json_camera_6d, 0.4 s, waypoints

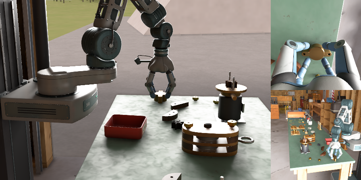R 106 11 1555, 0 97 26, 77 -17 62, 63, tips 0 -41 157, 41 0 157, 0 41 157, -41 0 157. Base. Camera 449, 0 -97 -26
{"arm": {"position": [0.106, 0.011, 1.555], "rotation": [-0.642, -0.198, 0.740, 0.767, -0.168, 0.620], "gripper": 0.063, "thumb": [0.000, -0.041, 0.157], "index": [0.041, 0.000, 0.157], "middle": [0.000, 0.041, 0.157], "ring": [-0.041, 0.000, 0.157]}, "base": [0.000, 0.000, 0.000]}

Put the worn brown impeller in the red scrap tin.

{"arm": {"position": [0.120, -0.123, 1.504], "rotation": [-0.642, -0.198, 0.741, 0.767, -0.169, 0.620], "gripper": 0.062, "thumb": [0.000, -0.041, 0.157], "index": [0.040, 0.000, 0.157], "middle": [0.000, 0.042, 0.157], "ring": [-0.040, 0.000, 0.157]}, "base": [0.000, 0.000, 0.000]}
